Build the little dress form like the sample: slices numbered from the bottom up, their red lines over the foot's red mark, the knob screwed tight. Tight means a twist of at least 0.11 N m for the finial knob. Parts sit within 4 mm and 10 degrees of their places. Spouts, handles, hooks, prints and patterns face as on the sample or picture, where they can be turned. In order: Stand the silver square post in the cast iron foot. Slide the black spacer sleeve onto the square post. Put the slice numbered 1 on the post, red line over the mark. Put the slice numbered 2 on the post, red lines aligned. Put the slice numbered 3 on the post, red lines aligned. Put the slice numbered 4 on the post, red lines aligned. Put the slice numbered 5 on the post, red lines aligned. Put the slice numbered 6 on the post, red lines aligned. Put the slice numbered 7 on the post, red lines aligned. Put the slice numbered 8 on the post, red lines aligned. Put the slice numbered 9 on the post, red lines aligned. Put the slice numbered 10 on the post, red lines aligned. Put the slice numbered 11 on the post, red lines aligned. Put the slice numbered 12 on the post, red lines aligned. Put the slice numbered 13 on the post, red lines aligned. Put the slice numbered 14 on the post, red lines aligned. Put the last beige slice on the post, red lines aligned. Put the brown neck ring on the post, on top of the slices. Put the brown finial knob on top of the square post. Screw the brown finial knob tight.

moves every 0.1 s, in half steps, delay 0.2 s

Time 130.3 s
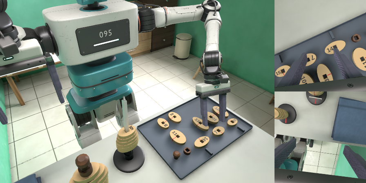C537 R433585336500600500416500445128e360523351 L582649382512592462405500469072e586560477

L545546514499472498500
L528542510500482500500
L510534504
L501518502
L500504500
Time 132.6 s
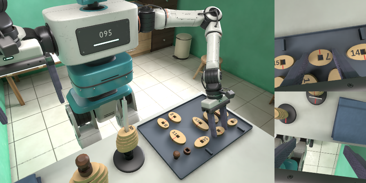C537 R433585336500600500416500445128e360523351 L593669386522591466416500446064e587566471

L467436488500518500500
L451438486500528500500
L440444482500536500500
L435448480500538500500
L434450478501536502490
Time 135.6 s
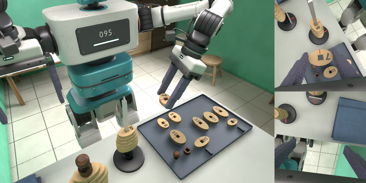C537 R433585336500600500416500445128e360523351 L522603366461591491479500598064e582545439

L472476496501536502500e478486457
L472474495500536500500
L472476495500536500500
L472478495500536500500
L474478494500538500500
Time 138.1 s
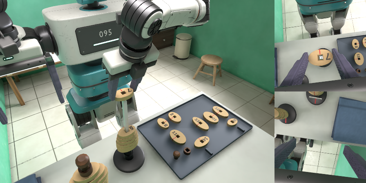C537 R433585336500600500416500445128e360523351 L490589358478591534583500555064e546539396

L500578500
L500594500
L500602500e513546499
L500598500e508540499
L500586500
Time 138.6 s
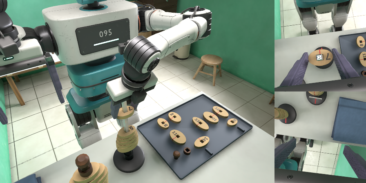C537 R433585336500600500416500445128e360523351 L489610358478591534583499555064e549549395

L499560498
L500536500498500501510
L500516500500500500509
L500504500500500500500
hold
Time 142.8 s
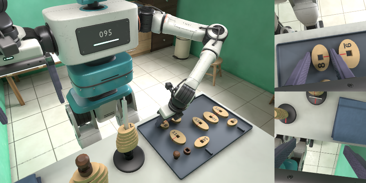C537 R433585336500600500416500445128e360523351 L529669402478591534584500554053e583575435

L500500500500500500460
hold
L500500500500500500460
L500500500500500500490
L500496500500500500490
L500482500500500500490
L500464500500498500500
L497438497500490500500
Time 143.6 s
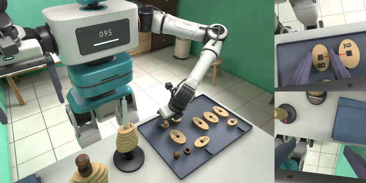C537 R433585336500600500416500445128e360523351 L529668402478591534584500554045e583575435

L493416494500480500500
L491408493503472501500
L487408490503466501500e512454528
L488408488501464502500
L488410488501464502500
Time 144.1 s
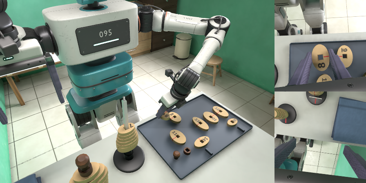C537 R433585336500600500416500445128e360523351 L528650401474592530576500565044e585567441

L486412488501462502500
L485414485500462500500
L480416478502464499500e499464509
L475420471503464501500e496460500
L471426467501464502500e493462494
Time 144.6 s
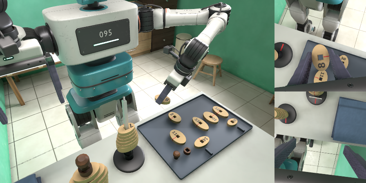C537 R433585336500600500416500445128e360523351 L525625397465592519548500588045e587556449

L467430462501464502500e490464487
L459432454500462500500
L454436448498462501500
L450440443498462501500
L447446442501462502500
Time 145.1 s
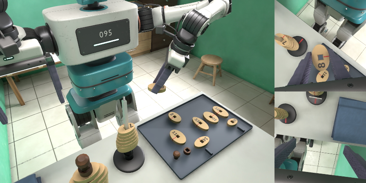C537 R433585336500600500416500445128e360523351 L516604387460592506514499599045e584545445

L446446438499462503500
L445446436498462501500e462448457
L448456437500464500500e459446459
L449470441500464500500e460456461
L454486448498464501500
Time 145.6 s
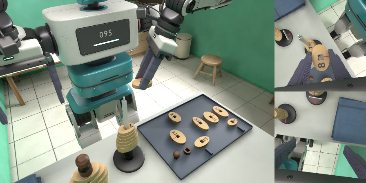C537 R433585336500600500416500445128e360523351 L502588370460591492478500598045e576533434

L461500454498466501500
L472504464498472501500
L482504477498482501500
L492502490
hold
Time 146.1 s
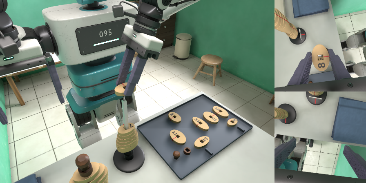C537 R433585336500600500416500445128e360523351 L490585357465592480449500586045e566524424

L500500500500500500500
hold
L500502500
L502512499500502500500
L501524497500504500500
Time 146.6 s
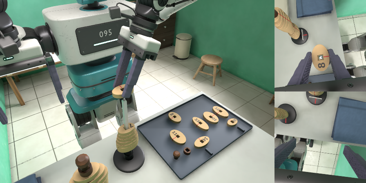C537 R433585336500600500416500445128e360523351 L489585355466591478446500584045e565523423

L501532497500504500500
L500540500
L500554500
L500570500e504518490
L500586500
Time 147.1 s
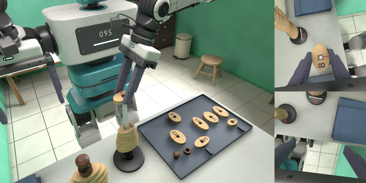C537 R433585336500600500416500445128e360523351 L489594355465591479448500585045e567528421

L500596500
L500590500
L500578500
L500554500
L500532500500500500510
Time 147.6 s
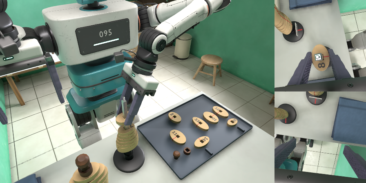C537 R433585336500600500416500445128e360523351 L489616355465591479448500585045e567534417

L501514502500500500509
hold
hold
hold
hold
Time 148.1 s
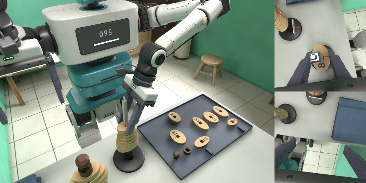C537 R433585336500600500416500445128e360523351 L489624355465591479448500585054e567538415

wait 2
L511492506
L525484513500500500526e515488526
L545476529
L562476543
L568500554
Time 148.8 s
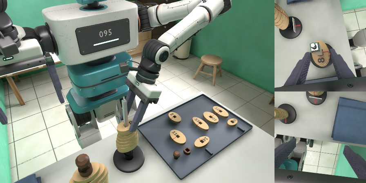C537 R433585336500600500416500445128e360523351 L493622357465591479448500585054e569537418

L567530561500498500500
L563546562
L561552563e532530576
L559554562e525528576
L559552562
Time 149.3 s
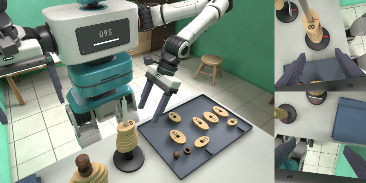C537 R433585336500600500416500445128e360523351 L511627373465591478447500585080e582541439

L559552562502498499500
L559554562e512554590
L561554561e505560595
L561554561e496554593
L561554563e487544592
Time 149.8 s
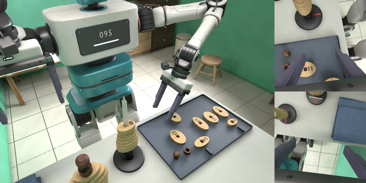C537 R433585336500600500416500445128e360524351 L527642391465591478446500584080e587553463

L559554562e483534583
L550552553e479522563
L541552541501498497500
L525546524
L510534509
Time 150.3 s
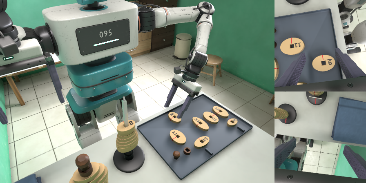C537 R433585336500600500416500445128e360523351 L542656407465591478446500584080e583564487

L503518501
hold
hold
hold
L500506500
L500514500
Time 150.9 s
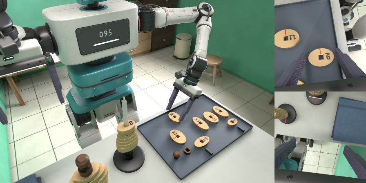C537 R433585336500600500416500445128e360523351 L544663409466591478446500584080e583566489

L500518500
L500518500
hold
L499504498
L499508498
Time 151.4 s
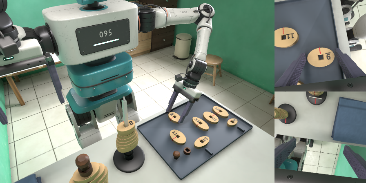C537 R433585336500600500416500445128e360523351 L544666409466591478446500584080e584566487

L500514500
L501510502
L500504500
hold
L500500500500500500460
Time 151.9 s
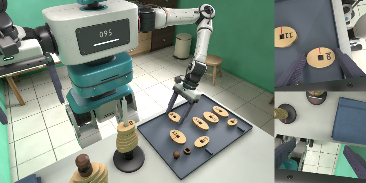C537 R433585336500600500416500445128e360523351 L544669409466591478446500584080e584567485

L500500500500500500460
L500500500500500500460
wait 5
L500500500500500500460
L500500500500500500490
L500496500500500500490
L500482500500500500490
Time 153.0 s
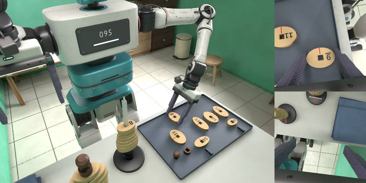C537 R433585336500600500416500445128e360523351 L544669409466591478446500584074e584567485

L499464498500502500500
L498440490500510500500
L494418476500520500500
L490412465501528502500
L487414458501536502500
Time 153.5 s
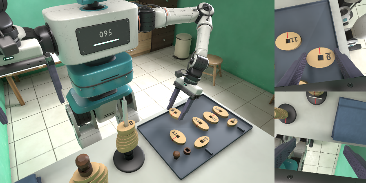C537 R433585336500600500416500445128e360523351 L544658407465591479450500587074e583565488

L487416453500538500500
L487418453500538500500
L483418455500538500500
L481418454500536500500
L474420454500536500500
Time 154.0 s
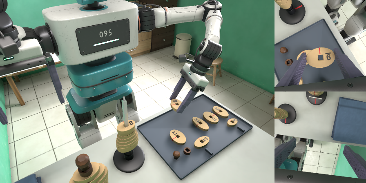C537 R433585336500600500416500445128e360523351 L541634396460591493483500598074e587559474

L466424456500538500500
L457426460500538500500
L451428460501536502500e480458415
L442430459501536502500
L434434461498536501500
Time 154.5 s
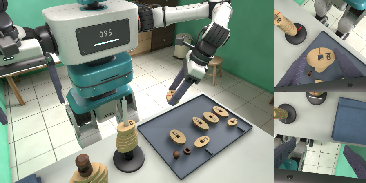C537 R433585336500600500416500445128e360523351 L531612383460592508519500598074e586550450

L428436463498536501500
L424438465500536500500
L422440463500534500500
L422444463498534501500e432466420
L426452464498536501500e425472425
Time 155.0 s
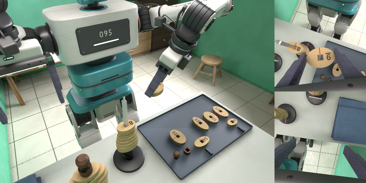C537 R433585336500600500416500445128e360523351 L512594373466591522552499586074e575540425

L430462462500536500500e420482427
L440484460500536500500e422496433
L452500459498534501500e426504442
L467508468498524501500e444506460
L481506480500516500500
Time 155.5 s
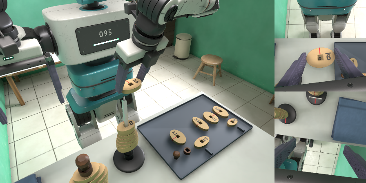C537 R433585336500600500416500445128e360523351 L493584362475591532578499563074e554534404

L492502490
hold
L502500499498500501500
hold
L500502500
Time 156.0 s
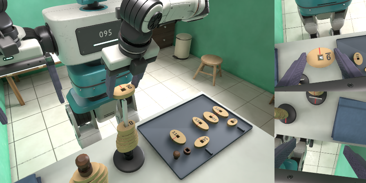C537 R433585336500600500416500445128e360523351 L490585358478591534584500554074e545535397

L499512498500498500500
L499522498
L500530500
L500536500
L500546500
